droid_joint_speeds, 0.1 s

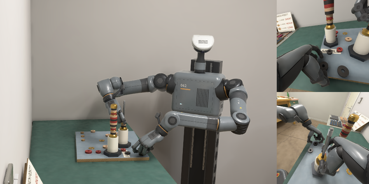R joints 22 74 -8 113 102 -72 10, 521 -258 137, -28 33 -90, 85 52 -7, 14, tips 17 25 108, 26 65 109, 6 45 65, -13 42 58. L joints 58 28 -59 92 57 -55 51, 591 -116 30, -25 -35 -90, -89 45 7, 28, tips 17 -16 108, 27 -77 109, 6 -44 75, -13 -40 67. Torso joints 614. Camera 2174 550 648, -90 -40 -18, -41 91 4

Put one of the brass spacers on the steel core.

[0.01, 0.00, 0.00, -0.01, 0.01, -0.01, 0.00, 0.85, -0.010, -0.010, 0.000, 0.000, 0.020, 0.000, 0.000, 0.000, 0.000, 0.000, 0.000, 0.000, 0.00, 0.00, 0.00, 0.00, 0.00, 0.00, 0.00, 0.71, 0.000, 0.000, 0.000, 0.000, 0.000, 0.000, 0.000, 0.000, 0.000, 0.000, 0.000, 0.000, 0.000]
